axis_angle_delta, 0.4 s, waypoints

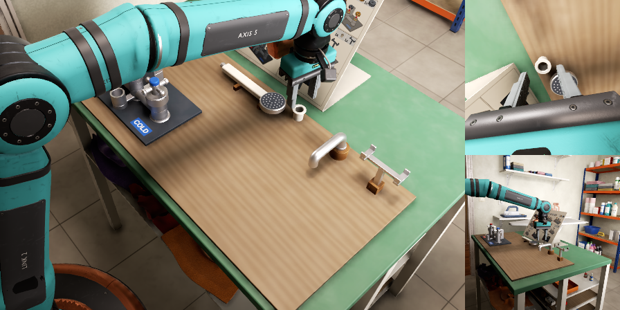R 781 -14 77, 0 0 -100, -99 11 0, 48. Camera 198 -506 790, 39 49 -78, 79 -61 1

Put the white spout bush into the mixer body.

position: -0.1 0.0 -3.2; rotation: -0.62 0.65 0.44 0.1
